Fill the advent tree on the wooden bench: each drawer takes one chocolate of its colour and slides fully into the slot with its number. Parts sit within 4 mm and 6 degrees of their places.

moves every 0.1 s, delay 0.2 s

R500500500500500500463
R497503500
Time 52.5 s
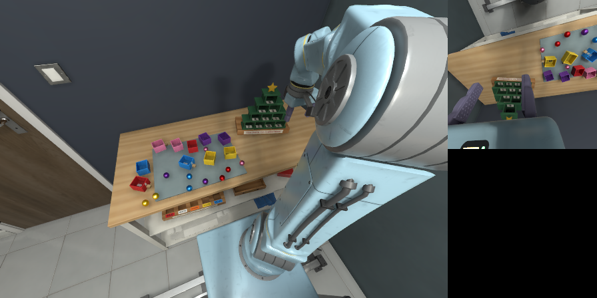C549 R552583354500600500405500468072e533518276

R492508499
R482516498500502500500
R472524497500504500500
R464531497500505500500
R461534497500506500500
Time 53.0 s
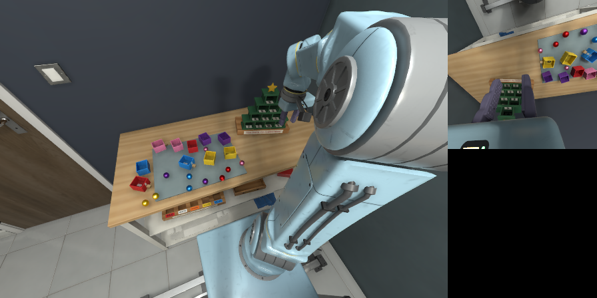C549 R547588354500600500405500470035e532518276

R460535497500507500500
R460535496500507500500
R459536496500507500500
R460535496500507500500
R461535497500507500500
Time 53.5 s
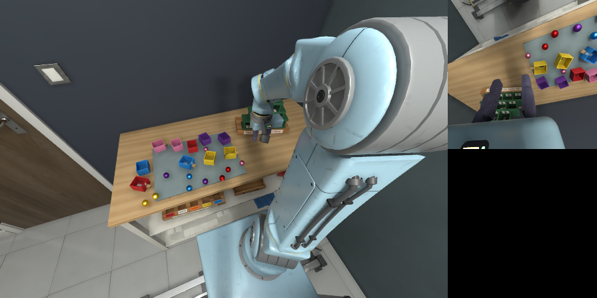C549 R526606352500600500402500482035e531518279

R461535497500507500500
R460536496500508501500
R460536496500508501500
R463535497500507500500
R467535497500506500500
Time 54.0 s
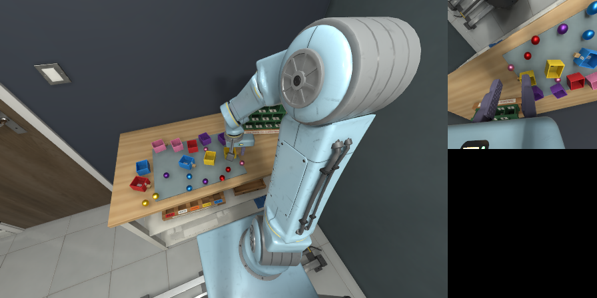C549 R504626350500600500400500495035e529520293

R475530497
R488521499500502500500
R497512500
R500505500
hold
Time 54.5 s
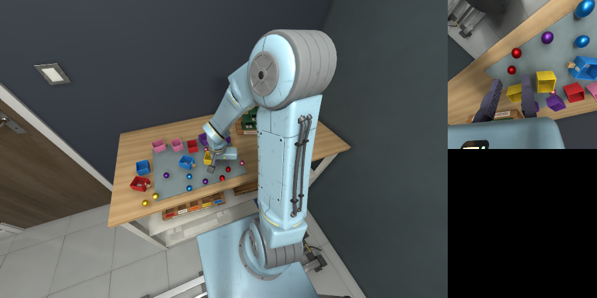C549 R491641348500600499400500503035e522525309

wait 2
R501501500
R500506500e502506501
R500514500e502514500
R500521500e501520500
R500525500e500523502
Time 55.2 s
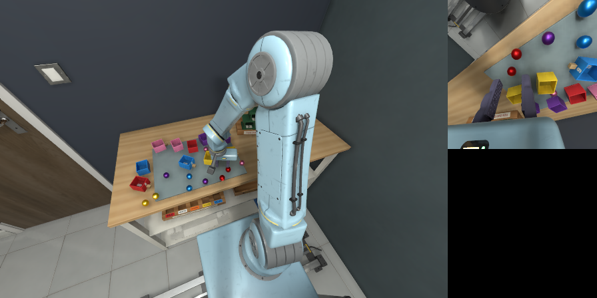C549 R492642348500600500400500503035e521526311

R500524500e499522502
R500522500e500521500
R500514500e502518495
R500506500
hold
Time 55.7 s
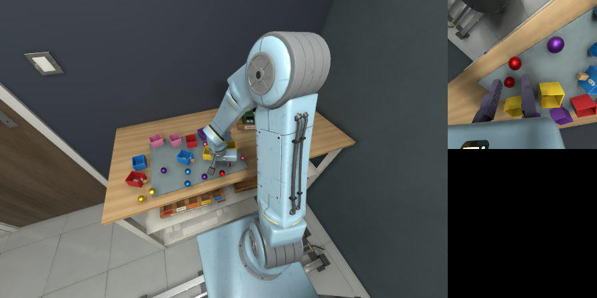C549 R492643348500600499400500503035e521526311

hold
hold
R500500500
R500501500
R500506499501500500500
R501512499
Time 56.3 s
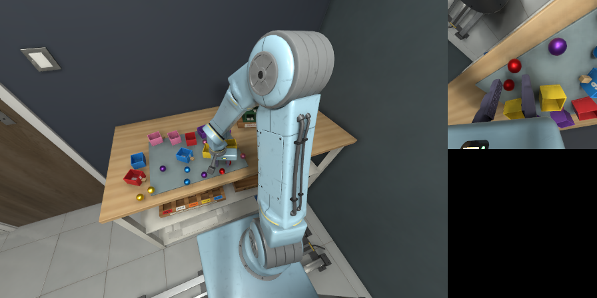C549 R492642348500600500400500503035e522526310

R500518499
R500520500
R500518500
R500513499
R500507500
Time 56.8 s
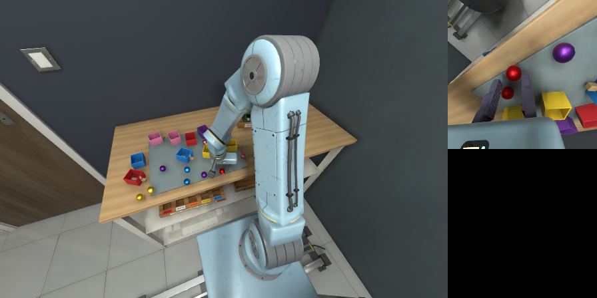C549 R492648348500600500400500503035e519528315

hold
hold
R500500500500500500490
hold
hold
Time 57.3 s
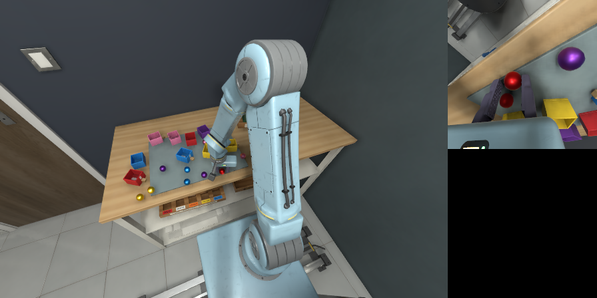C549 R492653348500600500400500503035e517530318

hold
R500500500500500500497
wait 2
R500495500
R500490500
R500481500
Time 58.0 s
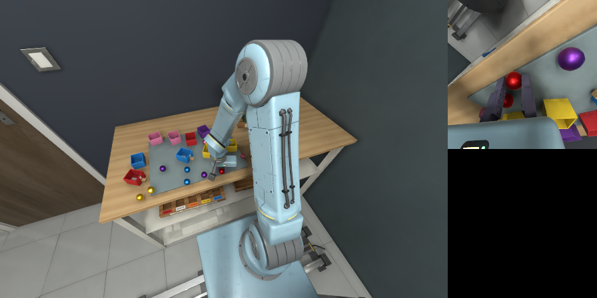C549 R492653348500600500400500503027e517530318

R498475500
R488477499
R476485498500501500500
R462491498500502500500
R452494496500503500500
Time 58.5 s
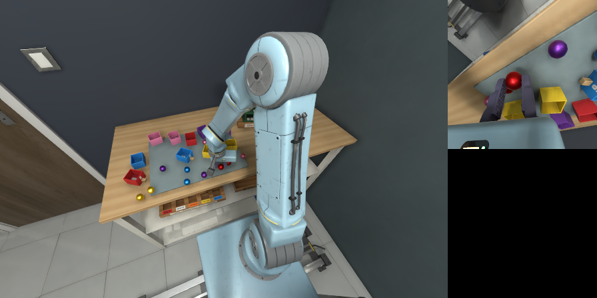C549 R490643348500600500400500503027e520526311

R446497496500503500500
R445497496500503500500
R445498496500503500500
R446498496500503500500e473513510
R447499497500503501500
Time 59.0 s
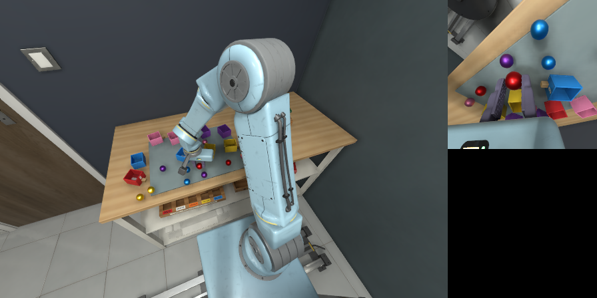C549 R468640346500600500400500507027e509529312

R446499497500503501500
R445499496500503500500
R446499496500503500500
R446499496500503501500
R447500496500503501500
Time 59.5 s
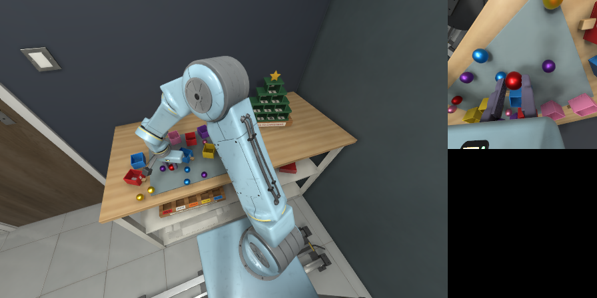C549 R438639344500600500401500513027e492537316

R446500496500503500500
R446501496500503500500
R452502496
R459504497500502501500
R475508498
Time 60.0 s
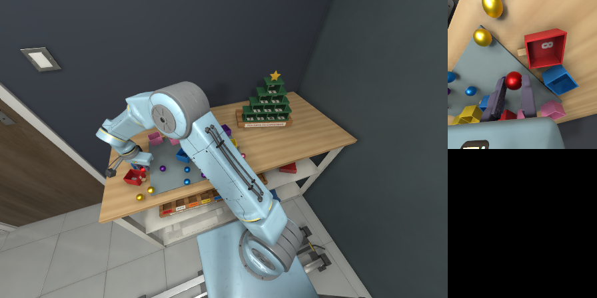C549 R406638341500600500402500519027e473549317

R490511499
R498508500
hold
hold
hold
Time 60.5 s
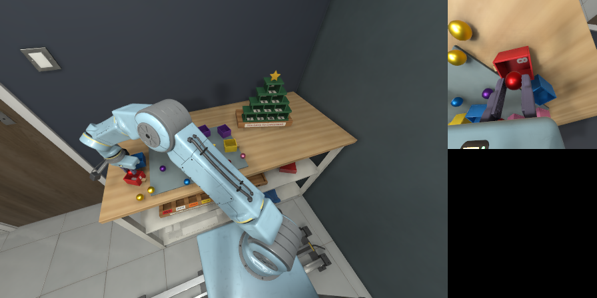C549 R394642340500600500402500521027e464558317

hold
R500504500
R500509499
R501515499501500499500e497506505
R501518500e496508505
R500518500500499500500
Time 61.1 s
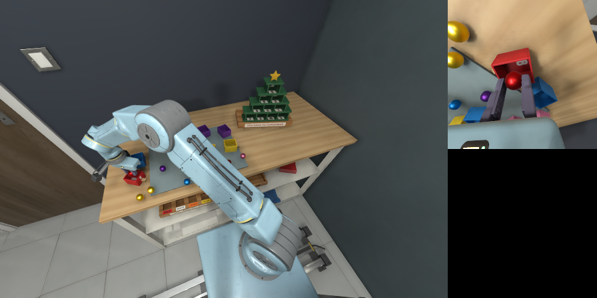C549 R394645340500600500402500521027e464558317

R500515499
R500511500
R500507501
R500503500
R500501499500500500503
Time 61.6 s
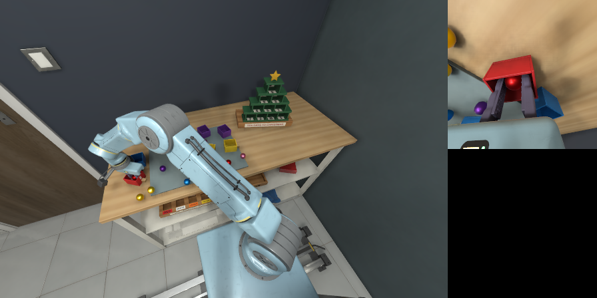C549 R394653340500600500402500520027e462562319

hold
R500500500
hold
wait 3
R500496500
R499491500
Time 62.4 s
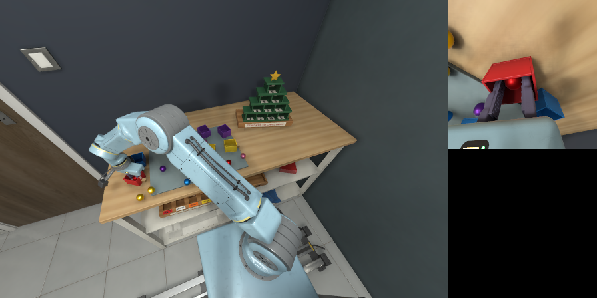C549 R394653340500600500402500520030e462563319

R499483500
R500478500500501500505
R502476497500503500500
R505479491500505500500
R512484481500509500500
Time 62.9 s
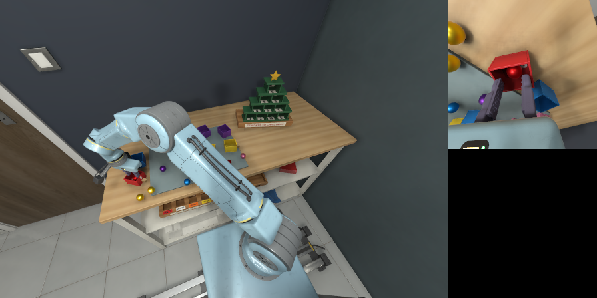C549 R394645340500600500402500521035e463560318

R518489472500513500500
R521493466500515500500
R521495464500515500500
R519499469500512500500
R515503477500509500500
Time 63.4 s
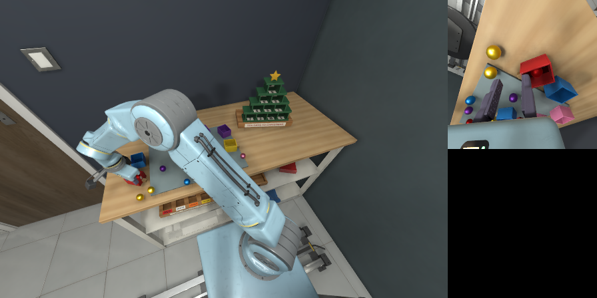C549 R402639327500600500409500541035e469548309

R508509488500506500500
R502511495500503500500
R500508500
hold
R500500500
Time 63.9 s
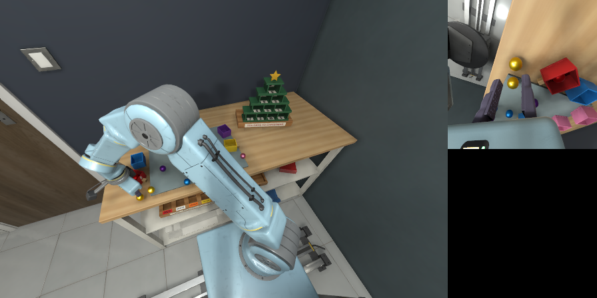C549 R407642319500600501415499552035e472543303

hold
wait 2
R500507500499501500500
R500514500
R500520500
R500523500e491511507
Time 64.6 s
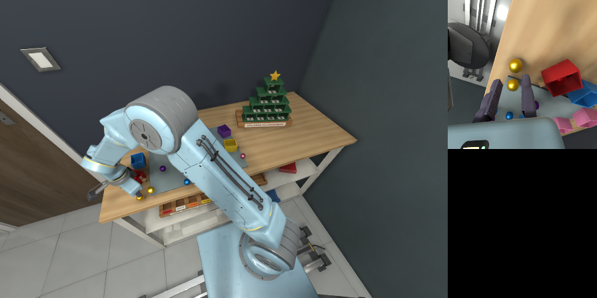C549 R407644319500600500415500553035e471544304

R500521500
R500515500
R500508499
hold
R500501500
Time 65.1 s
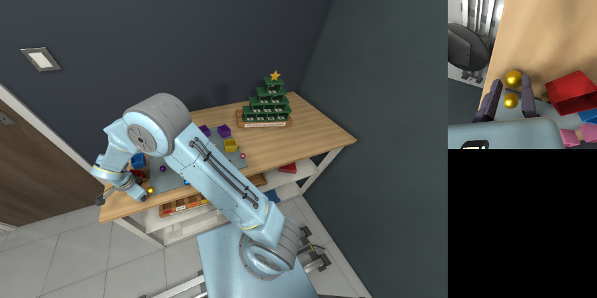C549 R407654319500600500415500553035e467549306

R500500500500500500490
hold
hold
hold
hold
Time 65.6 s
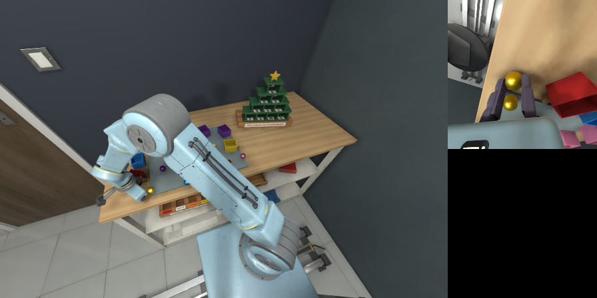C549 R407655319500600500415500553027e467549306

R500500500500500500497
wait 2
R500495500
R500489500
R500480500
R501473501
R507471506500503500500
R515475513500506499500
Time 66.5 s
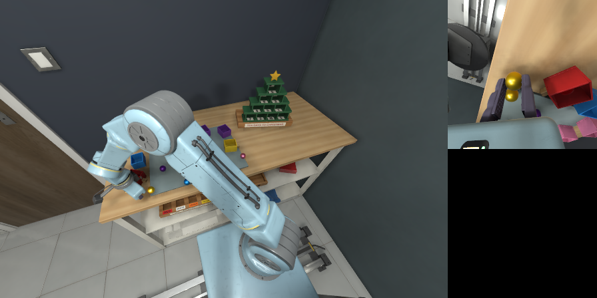C549 R407648319500600500415500553027e469547305

R526482523500512499500
R536488531500517500500
R542492536500519500500
R542493535500519500500
R541494535500520500500
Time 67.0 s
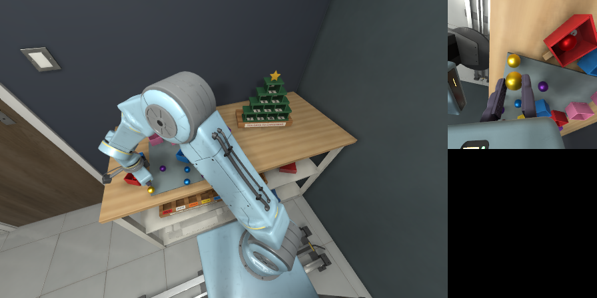C549 R420638330500600500428500569027e479539305

R543494537500520500500e524492510
R541496536500519500500
R542496536500520500500
R542496536500520500500
R543496536500520499500
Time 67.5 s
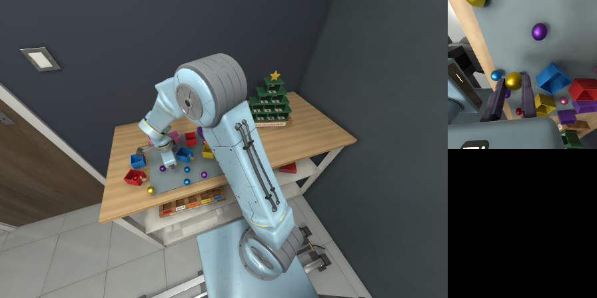C549 R443635349499600499458500591027e492534310

R542497536500519499500
R542498537501520500500
R541500536501520500500
R541501535500519500500
R535506530500515500500
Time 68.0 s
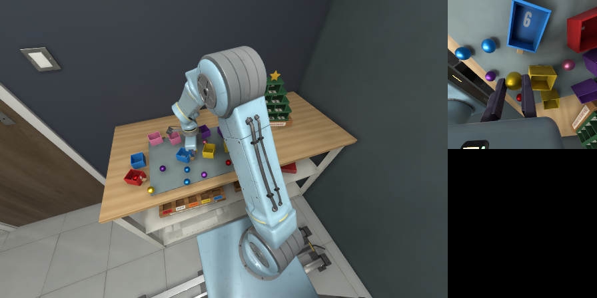C549 R466633369499600500494500600027e501533315

R527511523500510500500
R513514512500505500500
R505515505
R500510500500501499500
hold
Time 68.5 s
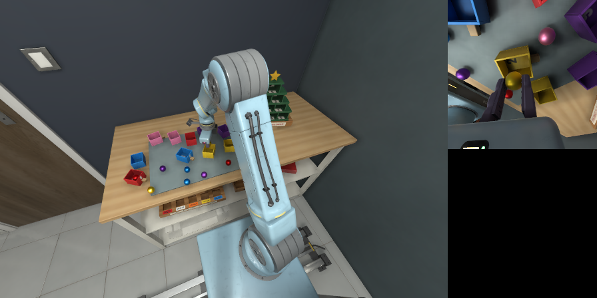C549 R479638381499600500514500599027e504536322

hold
R500500500
hold
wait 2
R500504500501500501500
R500509499
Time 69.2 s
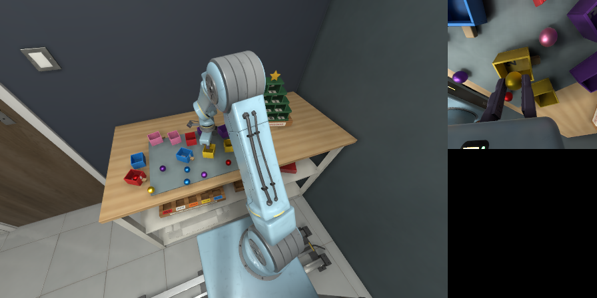C549 R479640381500600500515500599027e503537324

R500514499
R500517500e500507510
R500517500e500507511
R500515500e498506508
R499511500
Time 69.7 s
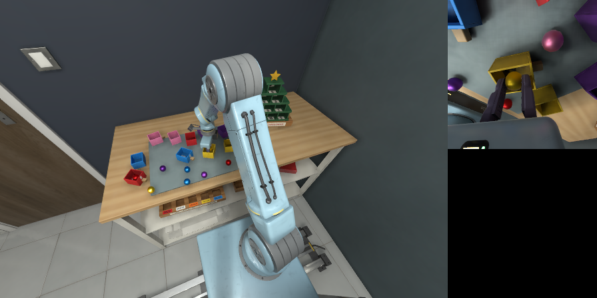C549 R479646381499600501515500599027e503538326

R500507500
R500503500
R500501500500500500503
hold
hold
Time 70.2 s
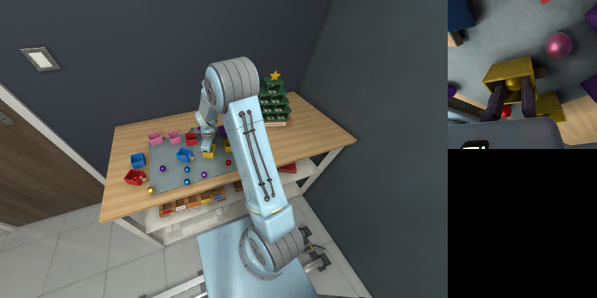C549 R479651381499600501515499599027e502541329

hold
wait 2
R500496500
R500490500
R500481500
R500475499500500500505
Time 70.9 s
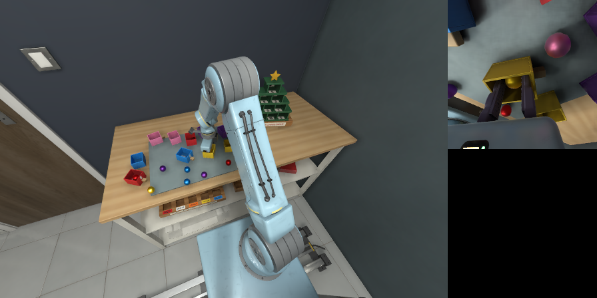C549 R479650381499600501515499599030e502541329

R499476493500498500500
R498483483500495500500
R495489468500492500500
R494494456500489500500
R493497449499488500500
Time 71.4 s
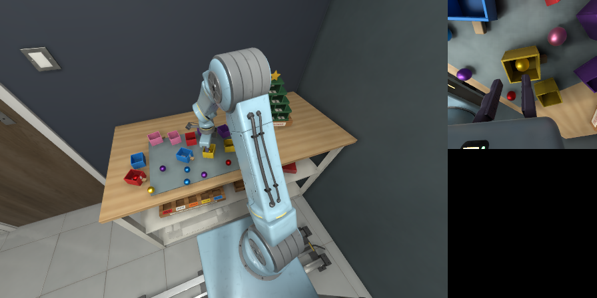C549 R478639376499600501510499600035e505535321

R492499449499488500500
R493502455500489500500
R495505464500491500500
R497509479499495500500
R499512492499498500500
